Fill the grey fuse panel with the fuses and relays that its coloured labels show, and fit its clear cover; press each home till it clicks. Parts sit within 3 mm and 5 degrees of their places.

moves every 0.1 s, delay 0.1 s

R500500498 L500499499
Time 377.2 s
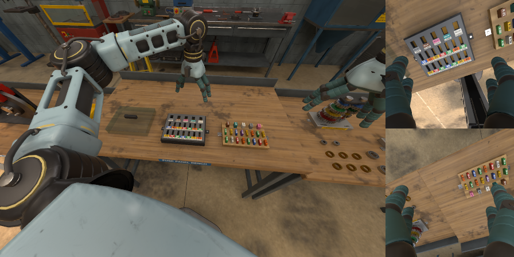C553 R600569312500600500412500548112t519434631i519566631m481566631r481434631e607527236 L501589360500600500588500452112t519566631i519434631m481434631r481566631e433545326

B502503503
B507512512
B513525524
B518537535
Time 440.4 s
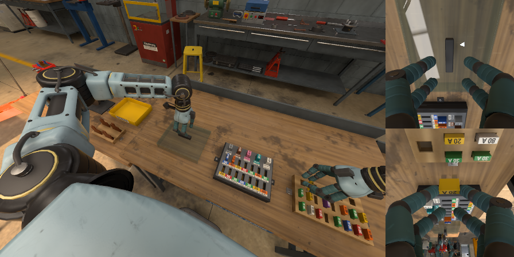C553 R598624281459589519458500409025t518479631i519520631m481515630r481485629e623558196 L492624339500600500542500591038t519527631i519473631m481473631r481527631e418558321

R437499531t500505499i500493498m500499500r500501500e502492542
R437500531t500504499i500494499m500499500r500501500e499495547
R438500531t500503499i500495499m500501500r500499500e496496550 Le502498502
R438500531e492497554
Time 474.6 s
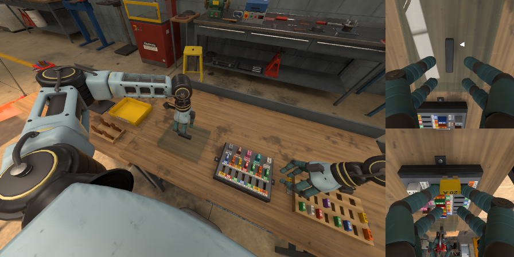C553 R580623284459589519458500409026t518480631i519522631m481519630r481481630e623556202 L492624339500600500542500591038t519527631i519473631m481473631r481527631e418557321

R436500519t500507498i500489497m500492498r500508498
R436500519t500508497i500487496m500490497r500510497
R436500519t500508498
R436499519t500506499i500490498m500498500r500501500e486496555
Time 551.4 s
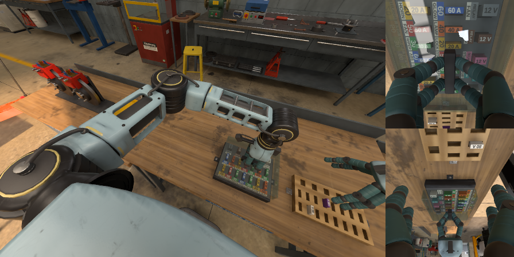C553 R612609275459589519458500409112t518434631i519566631m481566631r481434631e621559189 L558625300500600501542499591009t519512630i519487630m481488630r481513630e484559320

hold
R497499500 L497499500
hold
R498499500
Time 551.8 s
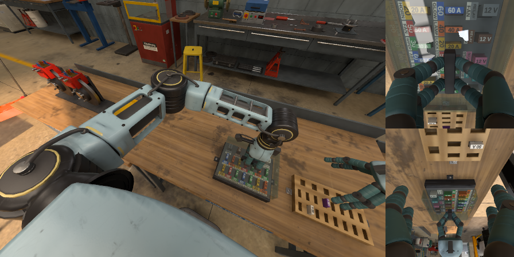C553 R611609275459589519458500409112t518434631i519566631m481566631r481434631e621559189 L558625300500600501542499591009t519512630i519487630m481488630r481513630e484560320

L498499500
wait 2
L498500500499500500500
L498501500
L498502500
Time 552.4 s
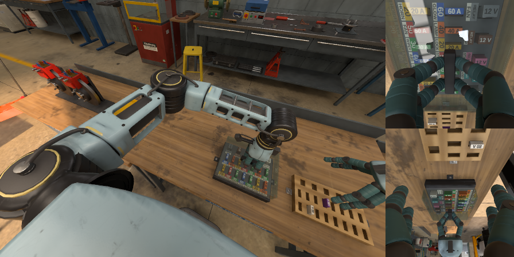C553 R611609276459589519458500409112t518434631i519566631m481566631r481434631e621559189 L557626300500600500542500591009t519512630i519487630m481488630r481513630e484560321

L498503500
L498504500
L498505500
L499506499
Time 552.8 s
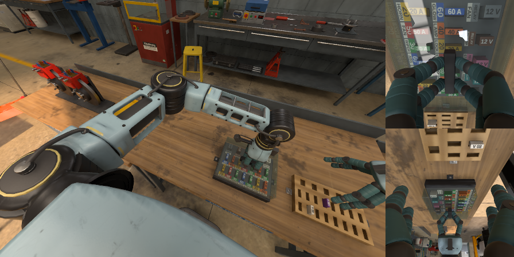C553 R611609276459589519458500409112t518434631i519566631m481566631r481434631e621559189 L557627301500600500542500591009t519512630i519487630m481488630r481513630e484561321

L499506499
L499506499
L498504500
L498502500
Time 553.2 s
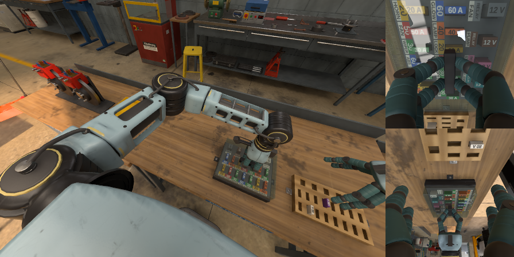C553 R611609276459589519458500409112t518434631i519566631m481566631r481434631e621559189 L557630300500600500542500591009t519512630i519487630m481488630r481513630e484562320

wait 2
L498504500
L498507500
L498511500t500473484i500542466m500542466r500458467
L498514500
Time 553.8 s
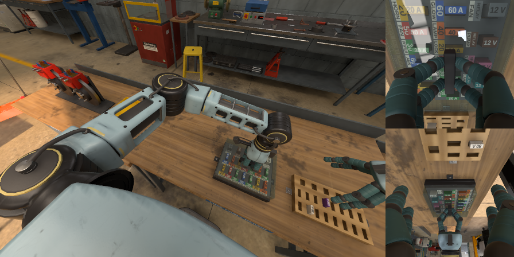C552 R612609276459589519458500409112t518434631i519566631m481566631r481434631e621559190 L558630301500600500542500591009t519512630i519488630m481488630r481513630e485562321

Lt500471481
L499512501t500470481i500543465m500543465r500457465
L499509501t500469480i500543464m500543464r500457464
L499504501i500544462m500544462r500456462
